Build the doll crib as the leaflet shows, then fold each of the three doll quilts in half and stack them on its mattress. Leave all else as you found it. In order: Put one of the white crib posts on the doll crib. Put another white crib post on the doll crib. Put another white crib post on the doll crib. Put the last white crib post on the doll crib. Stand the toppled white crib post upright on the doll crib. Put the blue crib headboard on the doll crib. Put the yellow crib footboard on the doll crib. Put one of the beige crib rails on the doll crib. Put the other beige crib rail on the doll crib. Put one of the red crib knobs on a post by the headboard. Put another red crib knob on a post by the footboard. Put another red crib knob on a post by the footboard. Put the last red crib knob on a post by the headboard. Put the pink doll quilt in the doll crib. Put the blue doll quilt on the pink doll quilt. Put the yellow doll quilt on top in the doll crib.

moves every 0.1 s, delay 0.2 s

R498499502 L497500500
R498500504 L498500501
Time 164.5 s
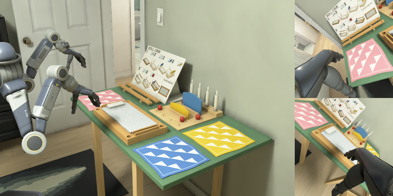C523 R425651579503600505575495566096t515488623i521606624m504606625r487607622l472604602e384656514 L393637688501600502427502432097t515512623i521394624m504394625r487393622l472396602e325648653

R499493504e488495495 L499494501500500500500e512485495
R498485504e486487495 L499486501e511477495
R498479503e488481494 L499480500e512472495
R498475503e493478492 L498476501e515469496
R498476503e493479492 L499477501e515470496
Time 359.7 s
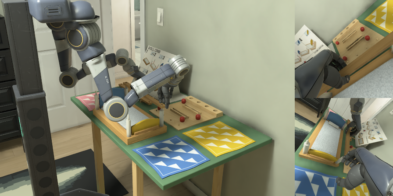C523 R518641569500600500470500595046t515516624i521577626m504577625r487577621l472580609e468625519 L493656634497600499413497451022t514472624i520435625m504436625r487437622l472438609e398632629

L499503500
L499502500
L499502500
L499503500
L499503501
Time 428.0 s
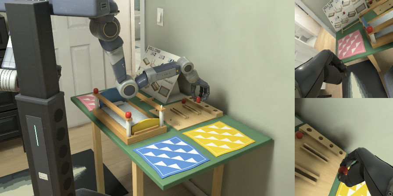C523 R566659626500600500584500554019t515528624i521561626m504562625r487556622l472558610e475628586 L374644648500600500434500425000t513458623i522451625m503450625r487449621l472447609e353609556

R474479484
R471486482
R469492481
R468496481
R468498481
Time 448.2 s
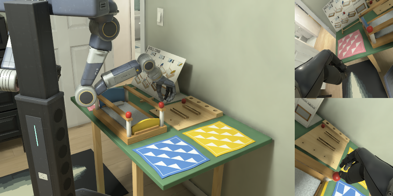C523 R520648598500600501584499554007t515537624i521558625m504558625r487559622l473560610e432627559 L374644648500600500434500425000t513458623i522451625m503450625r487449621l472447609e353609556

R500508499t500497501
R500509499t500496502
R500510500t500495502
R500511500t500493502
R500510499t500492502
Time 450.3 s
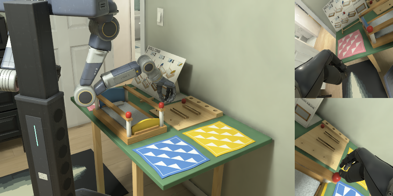C523 R521650599502600502584497554004t516539624i521558625m504558625r487559622l473560610e431627559 L373644648500600500434500425000t513458623i522451625m503450625r487449621l472447609e353609556

R496516494t498473503
R496516494t497473504
R496517494t497473504
R497517494
R497518494t497475503
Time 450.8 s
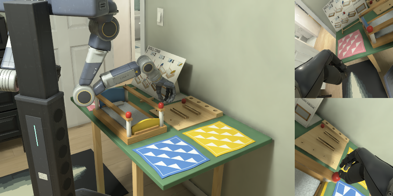C523 R520650598502600502584497554006t517537623i521558625m504558625r487559622l473560610e430626558 L373644648500600500434500425000t513458623i522451625m503450625r487449621l472447609e353609556

R497518494t496476503
hold
hold
Rt495476503
hold
Rt494476503
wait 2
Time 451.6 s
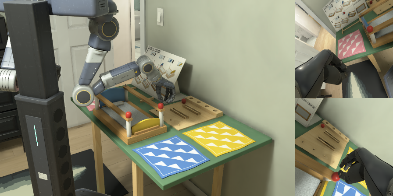C523 R520650597502600502584498554007t517536624i521558625m504558625r487559622l473560610e430626558 L373644648501600500434500425000t513458623i522451625m503450625r487449621l472447609e353609556

R498516495t494476503
R499513496
R500511497t494476503
R501509497
R500507497t494480502
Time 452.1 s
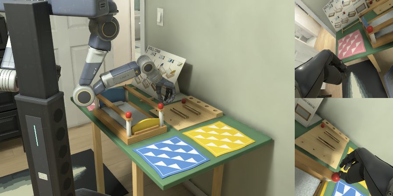C523 R520650597501600502584498554008t516535624i521558625m504558625r487559622l473560610e431626558 L373644648500600500434500425000t513458623i522451625m503450625r487449621l472447609e353609556

R501505498t496486501
R501499499t497492500
R501493500t499499499
R501491501t502511499
R500496500t504516498
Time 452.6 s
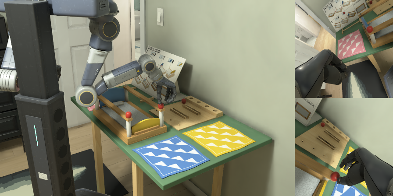C523 R521649597500600500584500554027t510516627i521558625m504558625r487559622l473560610e432627559 L374644648500600500434500425000t513458623i522451625m503450625r487449621l472447609e353609556

Rt504514498
Rt502509499
R500500501t501499499i500505500m500505500r500505500l500505500
R502499506t501489500i500513500m500513500r501510499l500512500
R504498512t500488500r500510500l500510500
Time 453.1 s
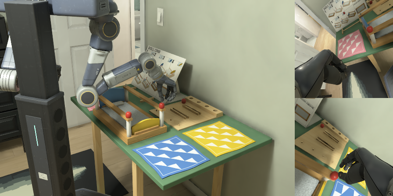C523 R521647597500600500584500554010t515534625i521558625m504559625r487559622l473561610e433628560 L374644648500600500434500425000t513458623i522451625m503450625r487449621l472447609e353609556

R507498520500499499500t500492500m500508500r500509500l500509500
R509497527501499498500
R511496533501499498500
R512496538501499498500
R513498540501498498500
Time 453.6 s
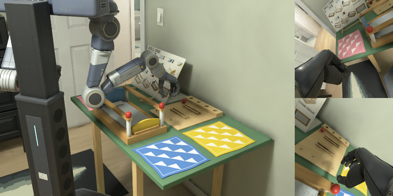C523 R525646608502600501584498555034t515522624i521571625m504572625r487572622l472574610e439629562 L374644648500600500434500425000t513458623i522451625m503450625r487449621l472447609e353609556

R514499540502498498500
R514501540502499498500
R514503540501499498500 Lt501497499
R514504539501499498500
R514505539502500498500
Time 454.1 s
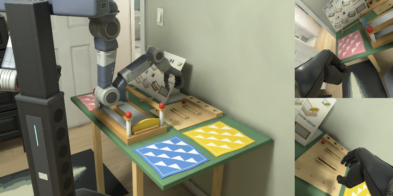C523 R533646631505600503582494557035t515522624i521571625m504572625r487572622l472575610e454632571 L374644648500600500434500425000t513458623i522451625m503450625r487449621l472447609e353609556

R514507539502500498500
R514507538501499498500 Li500499500
R514507538501499498500
R514507538502499498500
R513507539502499498500
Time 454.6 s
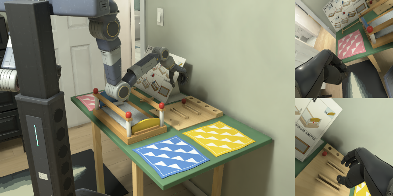C523 R542649653508600505581491558035t515522624i521571625m504572625r487572622l472575610e465630582 L374644648500600500434500425000t513458623i522451625m503450625r487449621l472447609e353609556

R513508538502499498500
R513513535502499498500
R513520531501500498500
R510529523
R507536515 Li500498500
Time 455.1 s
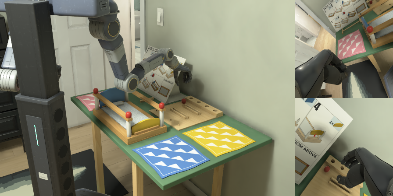C523 R550656674510599508580487559035t515522624i521571625m504572625r487572622l472575610e474625595 L374644648500600500434500425000t513458623i522451625m503450625r487449621l472447609e353609556

R505538508 Lt500497499
R504535504
R502530501
R501522499
R500514499
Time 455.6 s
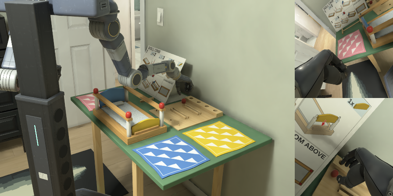C523 R553675681511599507580487559035t515522624i521571625m504572625r487572622l472575610e478622600 L374644648500600500434500425000t513458623i522451625m503450625r487449621l472447609e353609556

R500508499
hold
R499500499
Li501498500
hold
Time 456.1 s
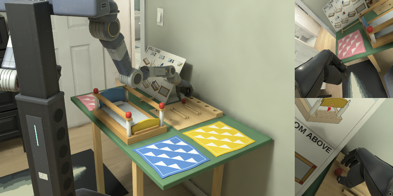C523 R554681681511599508580486559035t515522624i521571625m504572625r487572622l472575610e479621601 L374644648500600500434500425000t513458623i522451625m503450625r487449621l472447609e353609556

Li501497500
hold
hold
R499499499
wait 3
R499501499
R499503499
R500504499
R500504499
R500504499
R499504499 Li500498500
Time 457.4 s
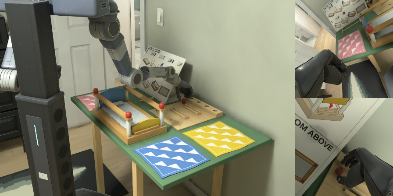C523 R554682681511599508580486559035t515522624i521571625m504572625r487572622l472575610e479621601 L374644648500600500434500425000t513458623i522451625m503450625r487449621l472447609e353609556

R499503499
R499503500
R500504500
R500504499
R500504499
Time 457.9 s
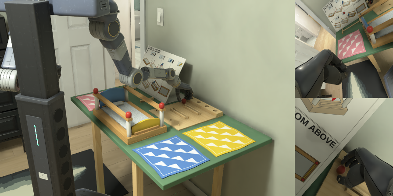C523 R554685681511599508580486559035t515522624i521571625m504572625r487572622l472575610e479621602 L374644648500600500434500425000t513458623i522451625m503450625r487449621l472447609e353609556

R499504499
hold
R499499500
R500498500
Rm501502501
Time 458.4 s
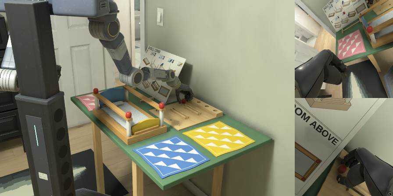C523 R554687681512599508580486559034t515522624i521571625m504570625r487572622l472575610e480621602 L374644648500600500434500425000t513458623i522451625m503450625r487449621l472447609e353609556

hold
Rm500503501
Rm500503501
R499500499499501501500t500505500i500495500m500496500r500495500l500496500
R498500499498502504500
R498501499497503506500t500505500i500495500m500495500r500495500
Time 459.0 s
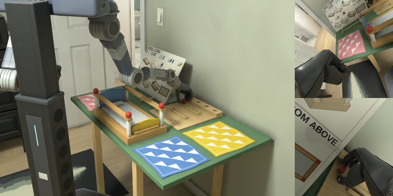C523 R554686681511599508580486559034t515522624i521571625m504571625r487572622l472575610e480621602 L374644648500600500434500425000t513458623i522451625m503450625r487449621l472447609e353609556

Rt500505500i500495500m500495500r500495500l500495499
Rt500504500i500495500m500495500r500495500
Rt500499500i500494500m499500500r500495500l500495500
Rt500504499i499498499m500499499r500495500l500493500
Rt501510497i499497498m500498499
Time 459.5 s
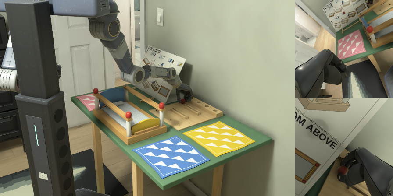C523 R553687681506600504582493556022t515528625i522564626m504565626r487564622l472568609e481619604 L374644648500600500434500425000t513458623i522451625m503450625r487449621l472447609e353609556

R499499499t501513497i499497498m500497499
Rt501510497
Ri500494499
Rt500508498
hold
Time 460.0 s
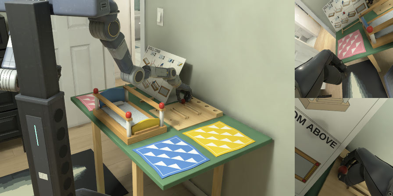C523 R553687681506600504582493556020t515530624i521564625m504565625r488559622l472561609e481619604 L374644648500600500434500425000t513458623i522451625m503450625r487449621l472447609e353609556

hold
R500498499
R500497499
R499496499
R498494499
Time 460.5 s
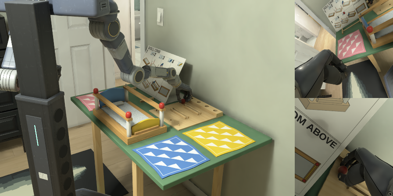C523 R553687681506600504582493556020t515529624i521563625m504565625r488559622l472561609e481619604 L374644648500600500434500425000t513458623i522451625m503450625r487449621l472447609e353609556

R498491499 Li501497500
R497489498
R497487498
R496484498
R495477497500499500500
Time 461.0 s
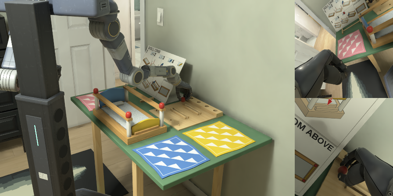C523 R553683680506600504582493556020t515529624i521563625m504565625r488559622l472561609e480620603 L374644648500600500434500425000t513458623i522451625m503450625r487449621l472447609e353609556

R494471496
R493466495500499500500
R492463495500498500500t500511497m500496498
R489463495t501512497i500494498m501495498
R485464495500499500500t501513497i500493498
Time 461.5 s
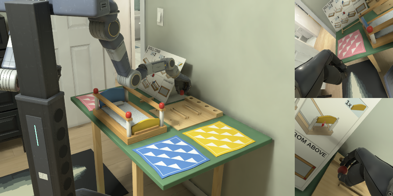C523 R550669679506600505582492557020t515529624i521563625m504565625r488559622l472561609e477623600 L374644648500600500434500425000t513458623i522451625m503450625r487449621l472447609e353609556

R479468495500497500500i499492498m500494499r500499500
R474473495499495500500 Li500498500
R469478496499494500500m500494498
R465485496500492501500
R463491496500491501500
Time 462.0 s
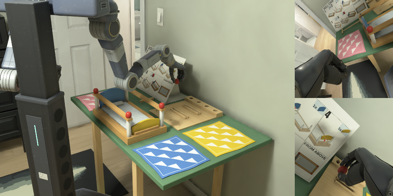C523 R540651676506600505578492562019t515530624i521563626m503565626r488559622l472561609e473625597 L374644648500600500434500425000t513458623i522451625m503450625r487449621l472447609e353609556

R462495496500491500500
R461497497500492500500
R461498497500492500500
R462498497500492500500
R462498496500492501500
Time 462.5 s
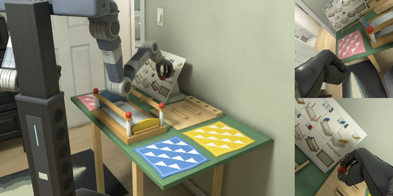C523 R520647675505600506568492573019t515530624i521563626m504564625r488558622l472561609e466629589 L374644648500600500434500425000t513458623i522451625m503450625r487449621l472447609e353609556

R461498496500492501500
R461498497500492500500
R461498497500492500500
R461498496500492500500
R462498496500492500500
